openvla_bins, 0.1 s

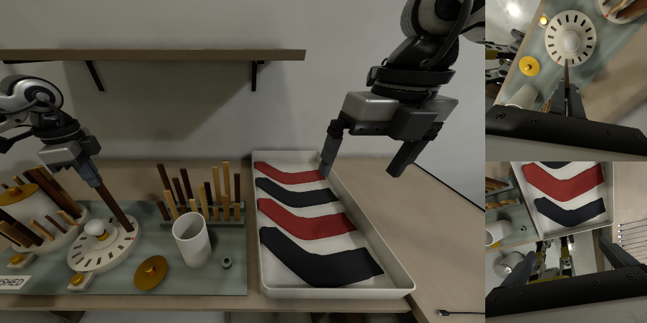R 203 12 279, 0 82 58, 100 1 -2, 110. L -377 49 413, 0 82 58, -38 -54 76, 7. Base. Camera 547, 0 -82 -58

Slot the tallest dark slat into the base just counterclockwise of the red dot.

128 128 128 128 128 128 255 128 131 130 128 128 128 0 128 128 128
